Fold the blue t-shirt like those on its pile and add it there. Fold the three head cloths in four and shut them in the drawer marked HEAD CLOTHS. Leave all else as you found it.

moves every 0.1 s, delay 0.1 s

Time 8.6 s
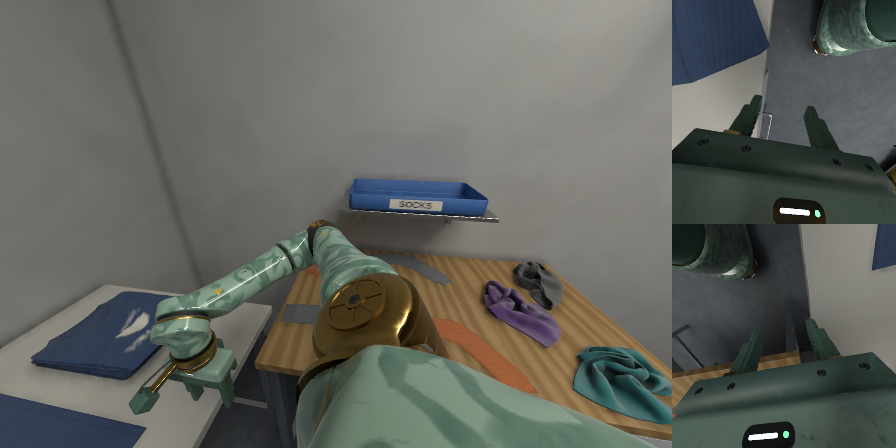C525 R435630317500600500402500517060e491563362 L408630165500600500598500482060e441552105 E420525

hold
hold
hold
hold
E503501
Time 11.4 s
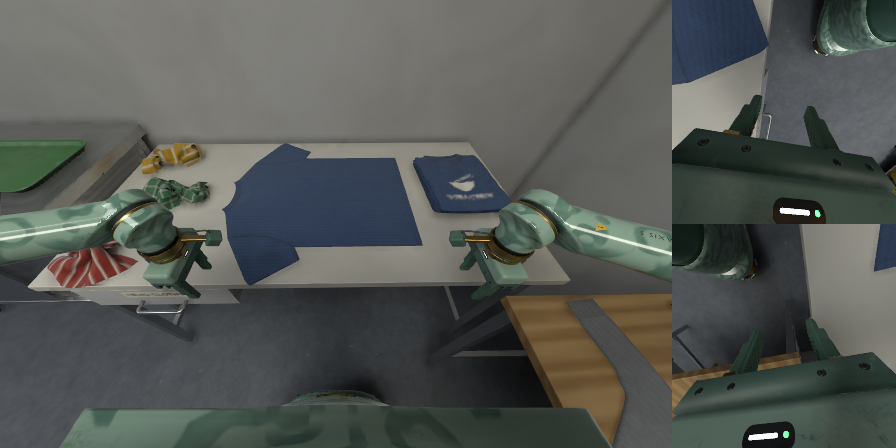C550 R575621307500600500500500600060e628556261 L420621307500600500500500400060e366547264 E500550

R500527500e501527502 L501527499499500500500e498534500
R500525499e501526502 L500526499e499532500
R500522499499500500500e501524502 L500522500e498529499
R500519500e501521502 L500519500e498525499
R500517500500500500500e502519501 L500517499e498523499
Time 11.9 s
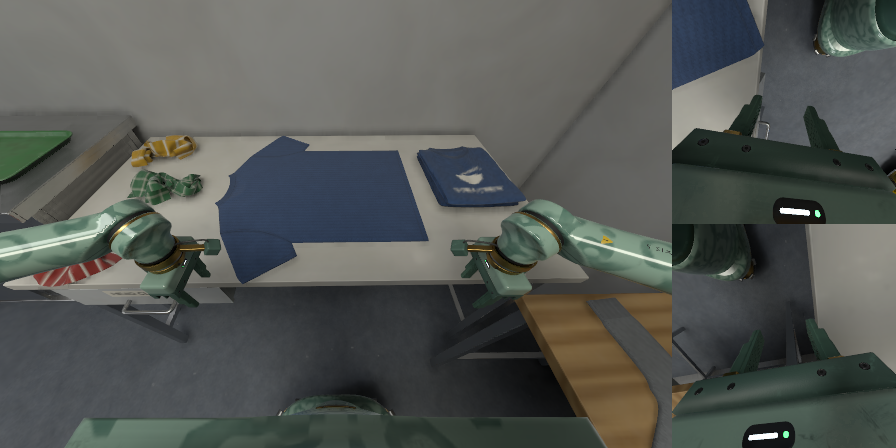C550 R575623303500600499500501600060e629557257 L420622303500600499500499400060e365551259 E500550

R500515500e502519500 L500516499501500500500e498523499
R500510499501500500500e503517500 L500510500e497521498
Le498511499
hold
hold
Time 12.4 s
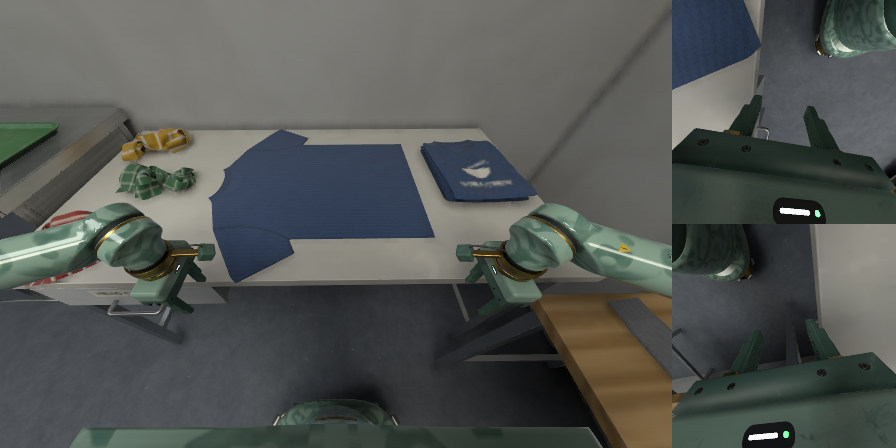C550 R575620299500600500500500600060e630555253 L420619299500600500500500400060e364551255 E500550

hold
hold
R498500509500500500485 L503500504500500500491
R496499518 L506499508
R493498529 L509498513
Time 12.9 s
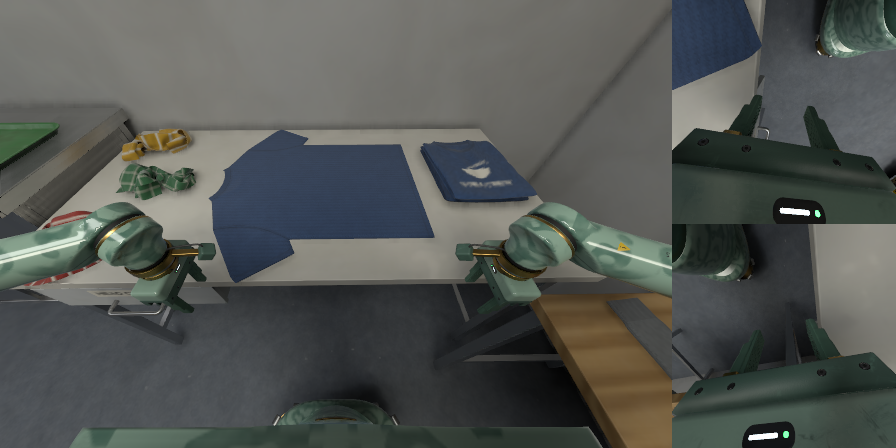C550 R574620302500600500500500600045e629557257 L420620301500600500500500400051e365552258 E500550

R491498536 L512498517
R489498540 L514499519
R489498541 L514499519
R490499540 L514499518500499500500
R490499540 L515499518
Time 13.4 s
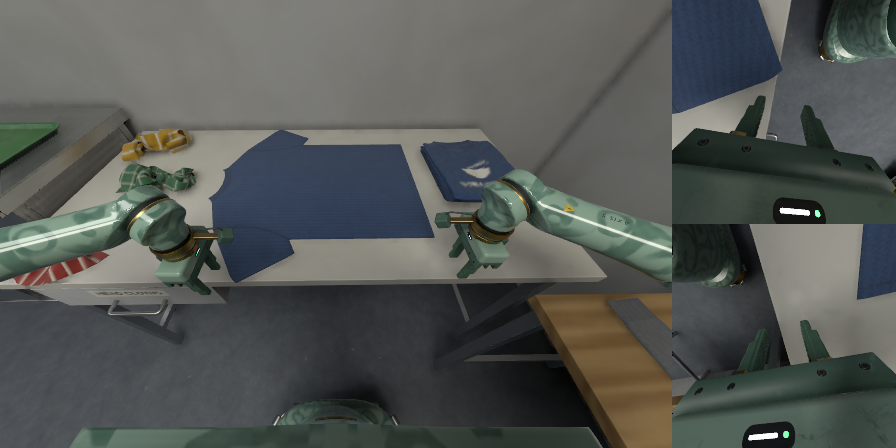C550 R569619322500600499500501600045e619561272 L427619310500600500500500400051e371555268 E500550

R490499540501499500500 L516499518
R490500540 L516501517
R490507539 L515507516
R491512536 L514512515
R493514528 L512514512
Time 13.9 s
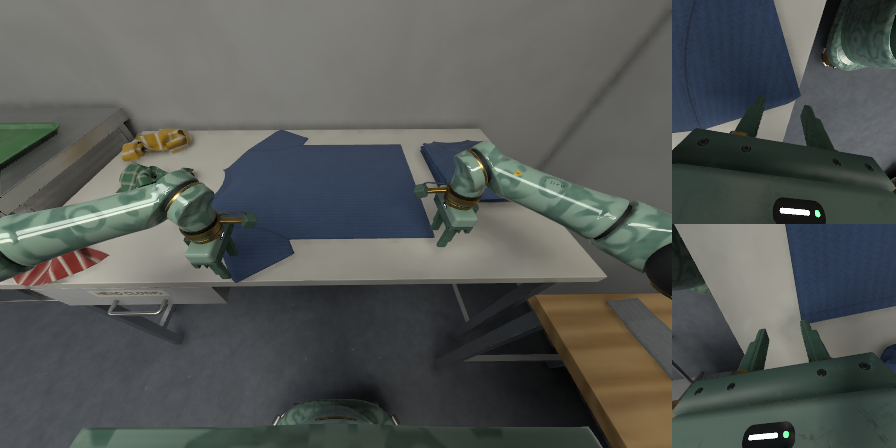C550 R564621343500600499499501600045e605562286 L435621319500600500501500400051e379558278 E500550

R495513519 L509512507
R498508509 L504507503
hold
hold
hold
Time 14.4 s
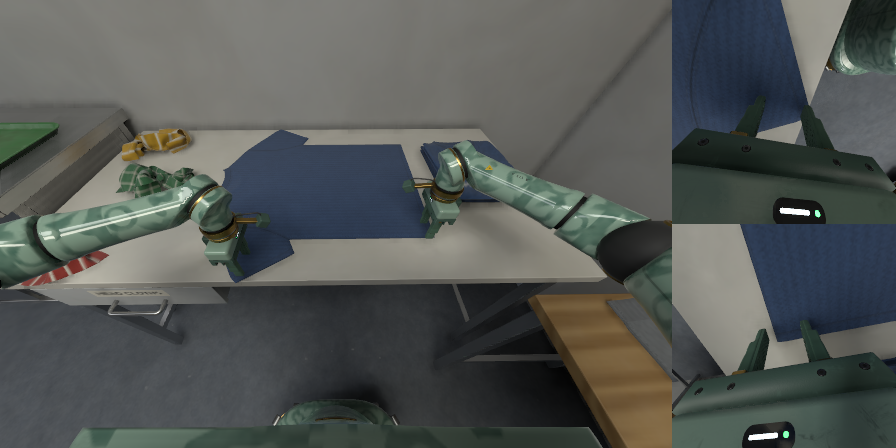C550 R562625350500600500499500600045e601564289 L438625322500600500501500400051e381560280 E500550

hold
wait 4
R500502499 L500502499
R500507499 L500507499
R500510500 L501510500
R500509500 L501509500
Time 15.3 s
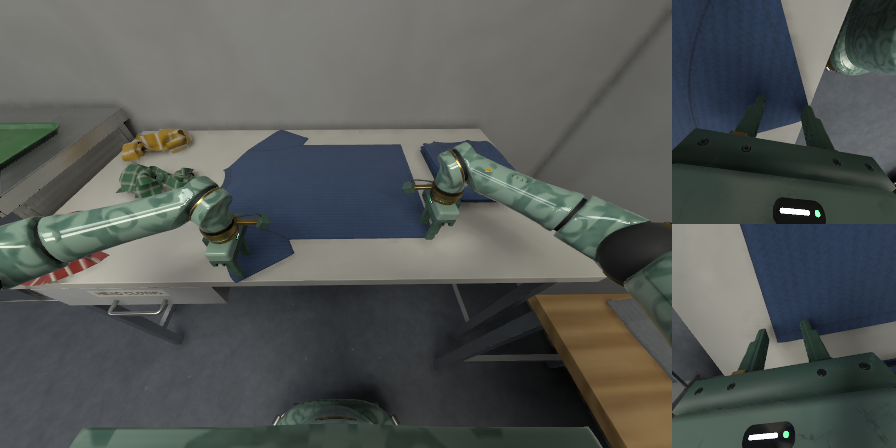C550 R562627350500600500499500600045e601565289 L438627322500600500501500400051e381562280 E500550

R500507499 L500506499
R500504499 L500504499
R500504499
hold
R500503499
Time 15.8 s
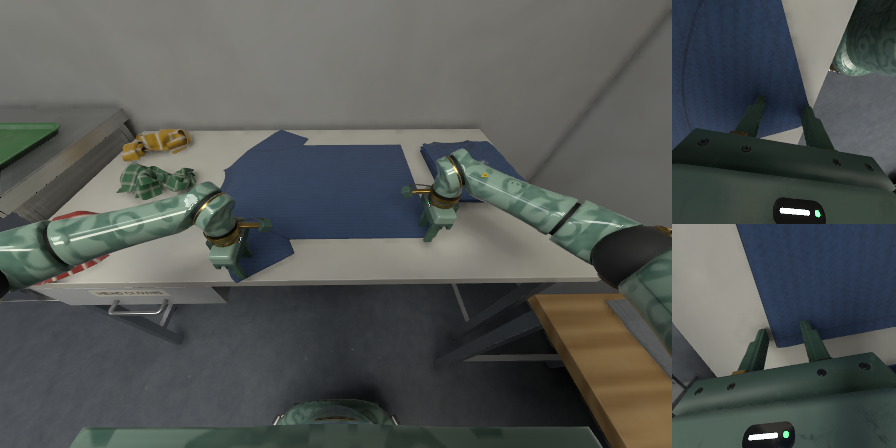C550 R562629350500600501499499600045e600566289 L438629323500600500501500400051e382562280 E500550

hold
L500502499
R500502499
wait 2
R500502499499500500497 L500502500500500500497
hold
L499502499500500500497
R500502499499500500497
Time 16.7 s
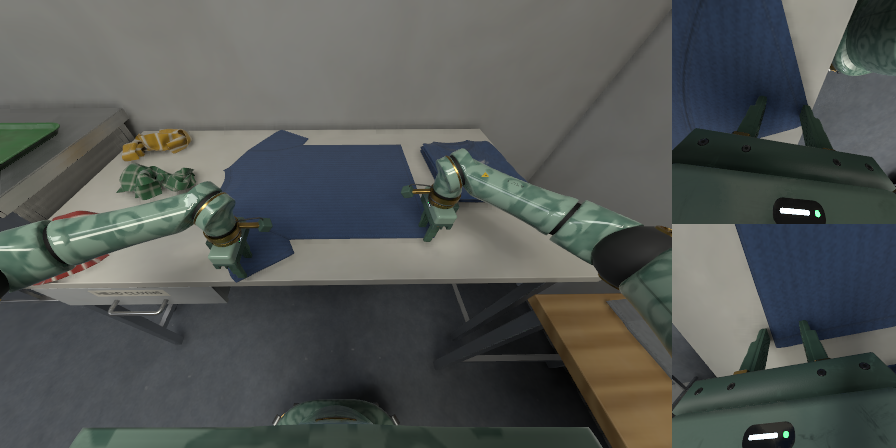C550 R562629350500600501499499600042e600566289 L438629323500600500501500400045e382562280 E500550

L500502499500500500497
R500502499499500500497
L500502500500500500497
R500503499499500500497
L500502500500500500497
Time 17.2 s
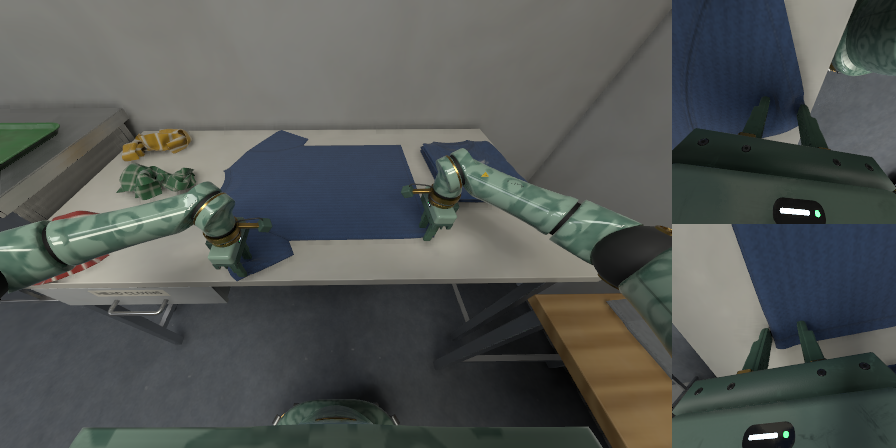C550 R562629350500600501499499600034e600566289 L438629323500600500501500400040e382562280 E500550

R500503499499500500497
L499502500500500500497
R500502498499500500497
L500502499500499500497
R500503499499500500497
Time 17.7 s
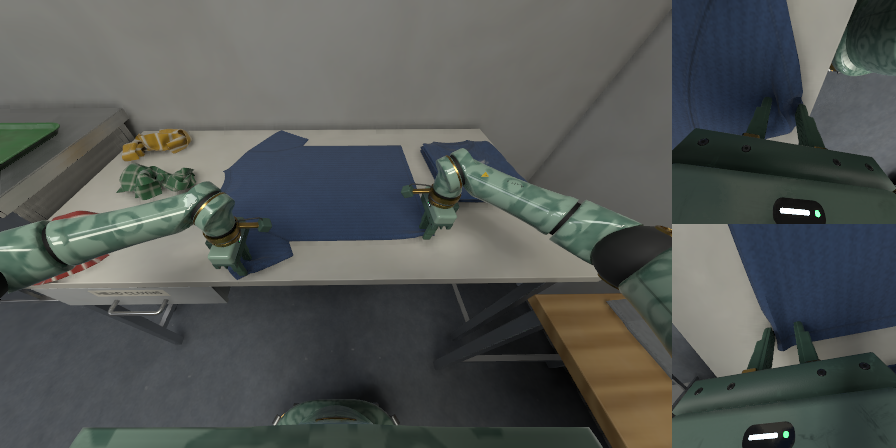C550 R562629350500600501499499600028e600566289 L438629323500600500501500400032e382562280 E500550

L500502499500500500497
R500503499499499500497
L500502500500500500497
R500502498499500500497
L499502500500500500497
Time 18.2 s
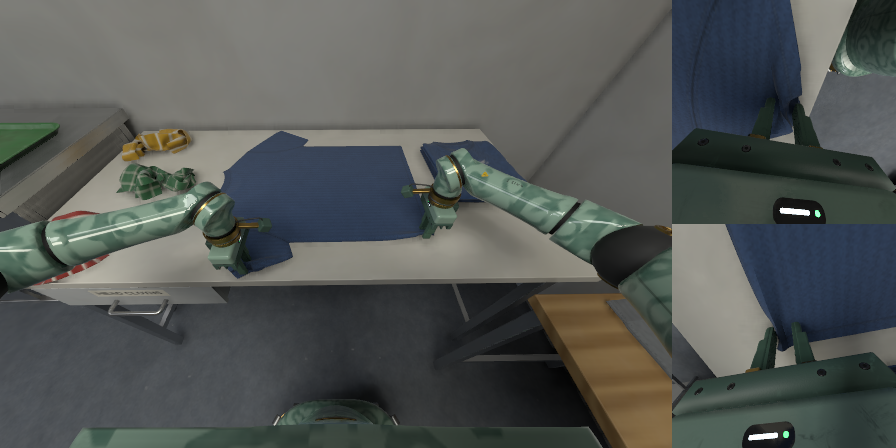C550 R562629350500600501499499600020e600566289 L438629323500600500501500400026e382562280 E500550

R500503499499500500497
L500503499500500500497
R500503499499500500497
L500502500500500501497
R500503499499500500497
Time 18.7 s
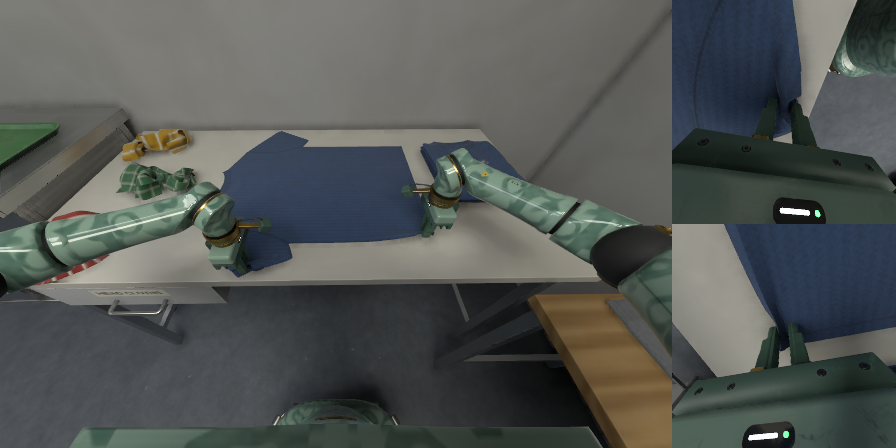C550 R562629350500600500499500600014e600566289 L438629323500600500501500400018e382562280 E500550

L500502500500500500497
R500502498500500500497
L499503499499500500497
R500503499499500500497
L500502499500500500497
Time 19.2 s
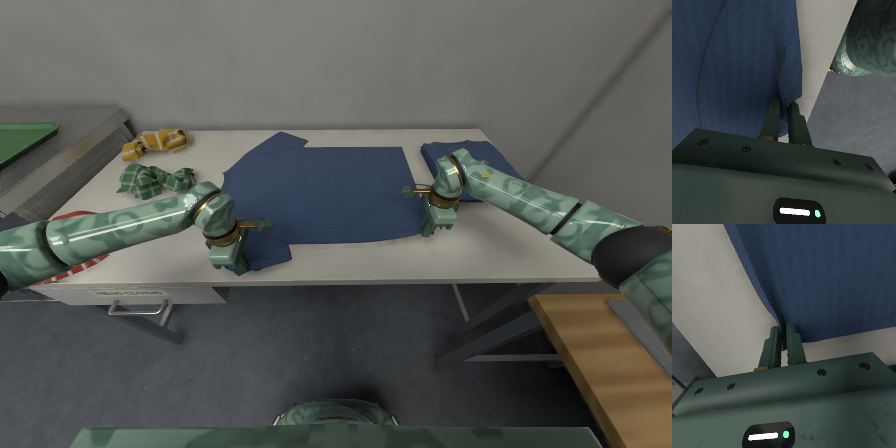C550 R562629350499600500499500600005e600566289 L438629323500600500501500400013e382562280 E500550

hold
L500502500500500500497
hold
L500503500500500500497
hold
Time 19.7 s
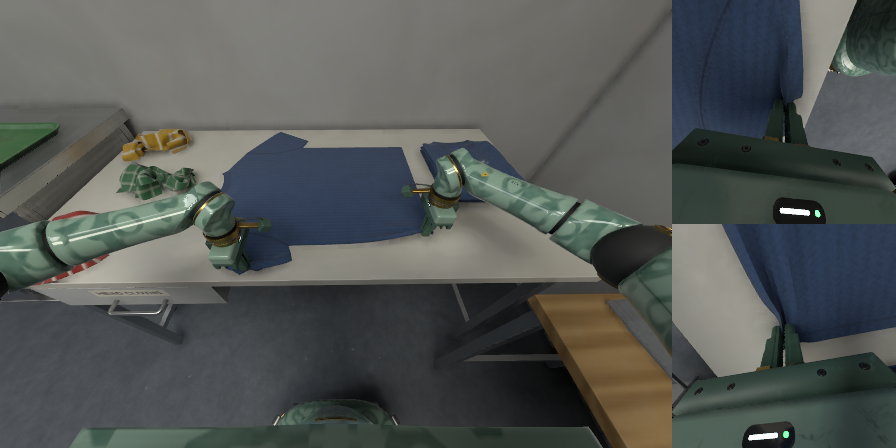C550 R562629350500600500499500600005e600566289 L438629323500600500501500400004e382562280 E500550

L499502499
hold
hold
L500502500499500500508
hold
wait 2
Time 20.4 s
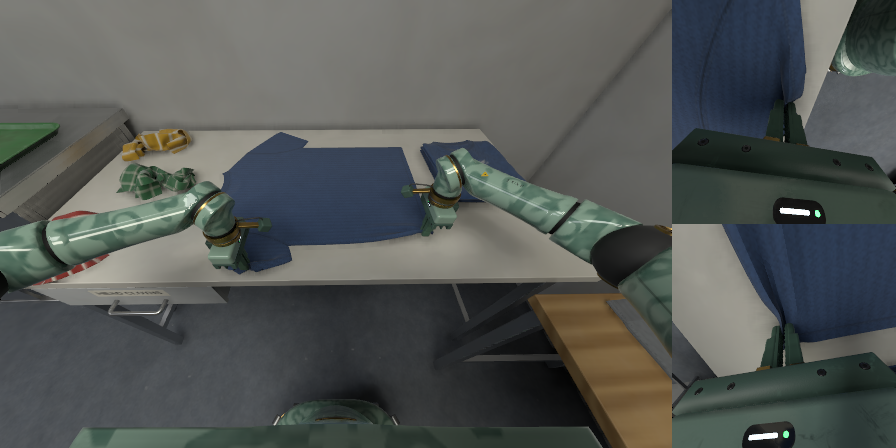C550 R562629350500600500499500600005e600566289 L438629323500600500501500400004e382562280 E500550

L500503500
R500502499
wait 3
R500500499500500500497 L499497498500500500492
R501497497 L499490496
R501493492 L500484491
R501490486499500499500 L500480485498500501500
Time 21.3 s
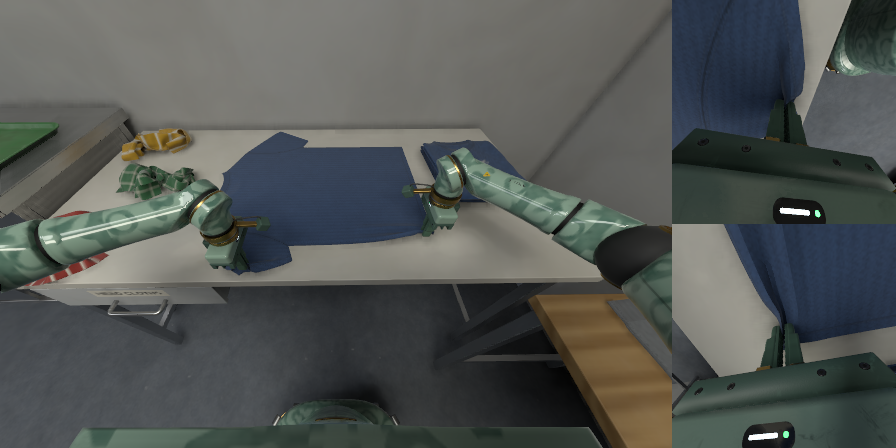C550 R562628348500600500499500600005e602565288 L438625320500600500501500400004e380560278 E500550

R501491479 L500483480497500501500
R501494475 L500488477496500500500
R501497472 L500492475496500500500
R500497472 L500493476497500500500
R500497472 L501493476497500500500
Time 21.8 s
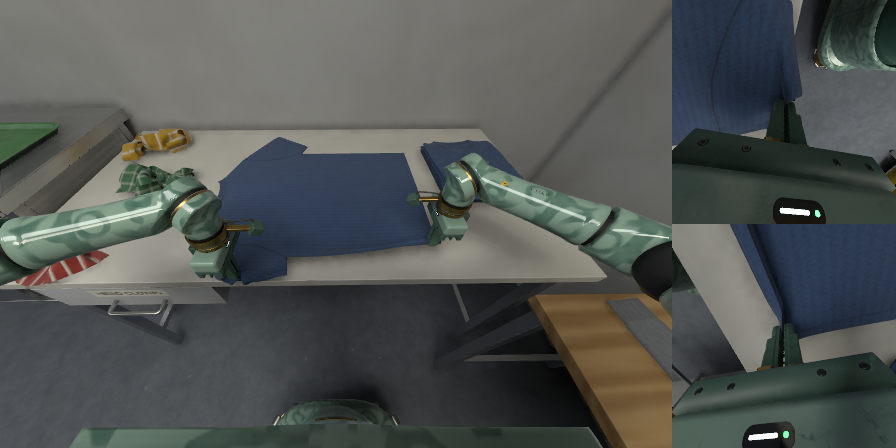C550 R563625336501600500499500600004e610564282 L438619309500600495501495400004e376557275 E500550

R500497472 L501493475496500500500
R501497472 L500493474495500500500
R501497472 L500493474495500500500
R500497472 L500493474495500500500
R500497472 L500493473495500500500
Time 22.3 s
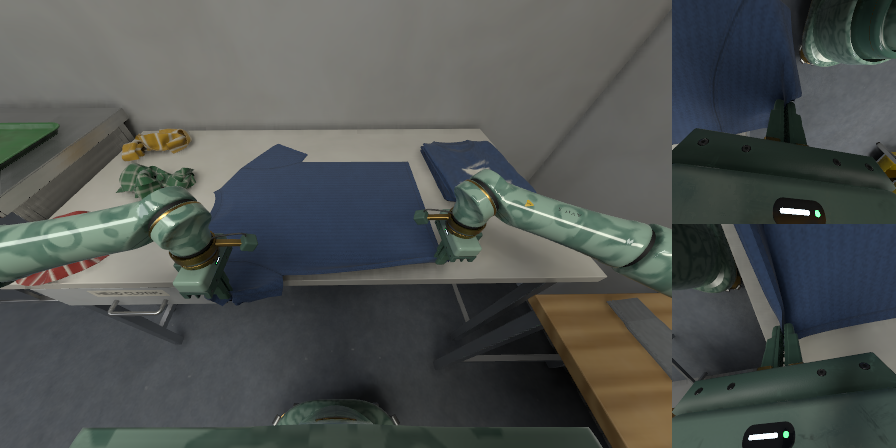C550 R563623321500600500499500600004e617563274 L438615296500599488501488401004e373556272 E500550

R500497472 L500493473495500500500
R501498473 L500494474495500500500
R501498478 L500496479495500500500
R500499484 L501497484
R500499491 L500498491498500500500
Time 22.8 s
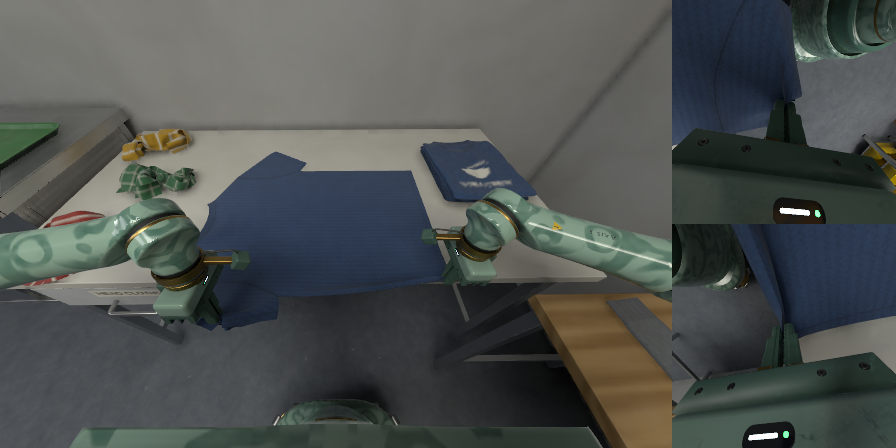C550 R563622309500600500499500600004e622561268 L438613284500598480501480402004e371555269 E500550

L500499497
hold
hold
R500500500
hold
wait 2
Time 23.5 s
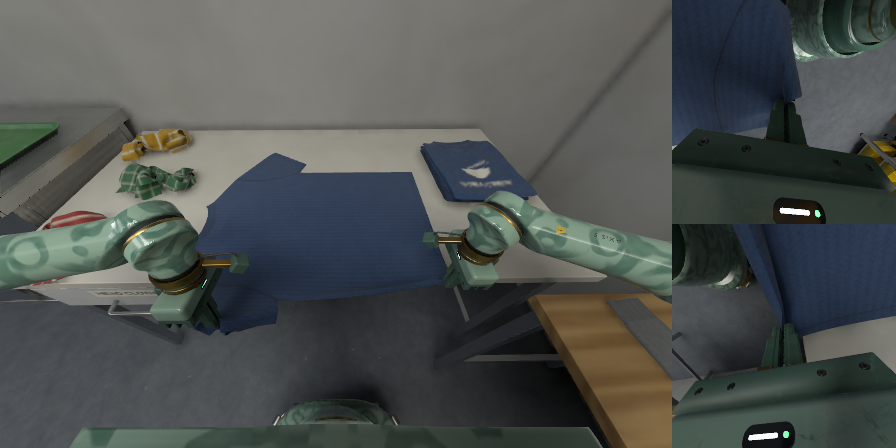C550 R563622308500600499499501600004e622561267 L439613283500598480501480402004e371555269 E500550

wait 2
R500498501 L500494503
R500496502499500500500 L500487508
R500494503498500500500 L500480514
R499493504497500501500 L500476518
R499493505497500501500 L500476521
